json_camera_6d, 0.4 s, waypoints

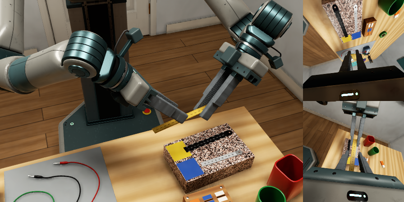R 56 25 770, 70 43 58, 39 45 -80, 38. L 123 25 802, -58 80 17, 39 45 -80, 19. Camera 740, 0 -74 -68
{"right": {"position": [0.056, 0.025, 0.770], "rotation": [0.605, -0.782, -0.148, 0.387, 0.452, -0.804], "gripper": 0.038}, "left": {"position": [0.123, 0.025, 0.802], "rotation": [0.720, 0.397, 0.569, 0.387, 0.451, -0.804], "gripper": 0.019}}

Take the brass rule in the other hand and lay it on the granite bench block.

{"right": {"position": [0.068, 0.030, 0.779], "rotation": [0.605, -0.782, -0.150, 0.388, 0.454, -0.802], "gripper": 0.030}, "left": {"position": [0.123, 0.024, 0.802], "rotation": [0.720, 0.398, 0.569, 0.387, 0.451, -0.804], "gripper": 0.000}}
